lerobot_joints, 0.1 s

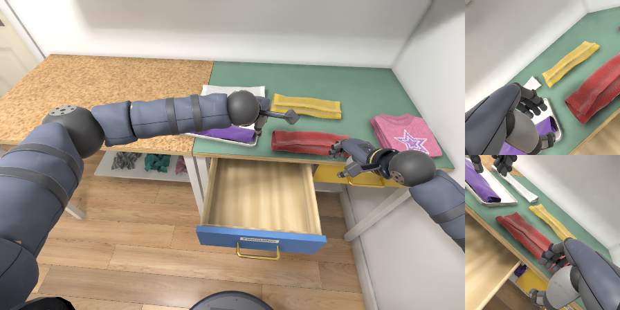R joints 15 53 -26 114 38 -54 27, 534 -267 864, 16 10 -98, 96 21 18, 44, tips 15 18 124, 21 76 125, 4 77 126, -12 77 121, -27 79 109. L joints 74 18 -87 92 32 -66 73, 613 -38 925, 16 -10 -98, -96 20 -18, 38, tips 15 -20 124, 21 -73 125, 4 -73 126, -12 -74 122, -28 -76 110. Torso joints 696. Base. Head 5 52. Camera 126 6 1400, 61 5 -79, 9 -100 0
{"right_j1.pos": 15.5, "right_j2.pos": 52.8, "right_j3.pos": -25.7, "right_j4.pos": 113.6, "right_j5.pos": 38.3, "right_j6.pos": -53.9, "right_j7.pos": 27.2, "right_grip.pos": 46, "right_thumb_x.pos": 14.5, "right_thumb_y.pos": 17.6, "right_thumb_z.pos": 124.3, "right_index_x.pos": 20.8, "right_index_y.pos": 76.3, "right_index_z.pos": 125.3, "right_middle_x.pos": 4.3, "right_middle_y.pos": 76.6, "right_middle_z.pos": 125.6, "right_ring_x.pos": -12.3, "right_ring_y.pos": 76.6, "right_ring_z.pos": 121.2, "right_little_x.pos": -27.4, "right_little_y.pos": 78.7, "right_little_z.pos": 109.4, "left_j1.pos": 74.1, "left_j2.pos": 18.4, "left_j3.pos": -87.0, "left_j4.pos": 92.1, "left_j5.pos": 31.8, "left_j6.pos": -65.5, "left_j7.pos": 73.0, "left_grip.pos": 40, "left_thumb_x.pos": 14.8, "left_thumb_y.pos": -20.3, "left_thumb_z.pos": 124.2, "left_index_x.pos": 20.8, "left_index_y.pos": -73.4, "left_index_z.pos": 125.4, "left_middle_x.pos": 3.6, "left_middle_y.pos": -73.3, "left_middle_z.pos": 125.6, "left_ring_x.pos": -12.3, "left_ring_y.pos": -73.6, "left_ring_z.pos": 121.5, "left_little_x.pos": -27.6, "left_little_y.pos": -75.9, "left_little_z.pos": 109.6, "t1.pos": 696.1, "forward.pos": 0.0, "left.pos": 0.0, "turn_left.pos": 0.0, "pan.pos": 4.9, "tilt.pos": 51.9}

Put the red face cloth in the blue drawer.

{"right_j1.pos": 19.2, "right_j2.pos": 52.9, "right_j3.pos": -26.3, "right_j4.pos": 107.8, "right_j5.pos": 42.9, "right_j6.pos": -52.1, "right_j7.pos": 22.4, "right_grip.pos": 46, "right_thumb_x.pos": 14.7, "right_thumb_y.pos": 17.2, "right_thumb_z.pos": 124.3, "right_index_x.pos": 20.7, "right_index_y.pos": 76.2, "right_index_z.pos": 125.9, "right_middle_x.pos": 4.3, "right_middle_y.pos": 76.8, "right_middle_z.pos": 125.5, "right_ring_x.pos": -12.3, "right_ring_y.pos": 76.8, "right_ring_z.pos": 121.2, "right_little_x.pos": -27.5, "right_little_y.pos": 78.9, "right_little_z.pos": 109.4, "left_j1.pos": 73.4, "left_j2.pos": 14.0, "left_j3.pos": -88.6, "left_j4.pos": 87.6, "left_j5.pos": 30.0, "left_j6.pos": -64.9, "left_j7.pos": 74.3, "left_grip.pos": 40, "left_thumb_x.pos": 15.0, "left_thumb_y.pos": -19.8, "left_thumb_z.pos": 124.2, "left_index_x.pos": 20.8, "left_index_y.pos": -73.5, "left_index_z.pos": 125.4, "left_middle_x.pos": 3.7, "left_middle_y.pos": -73.4, "left_middle_z.pos": 125.6, "left_ring_x.pos": -12.3, "left_ring_y.pos": -73.7, "left_ring_z.pos": 121.5, "left_little_x.pos": -27.6, "left_little_y.pos": -76.1, "left_little_z.pos": 109.6, "t1.pos": 696.9, "forward.pos": 0.2, "left.pos": 0.0, "turn_left.pos": 0.0, "pan.pos": 4.9, "tilt.pos": 51.9}
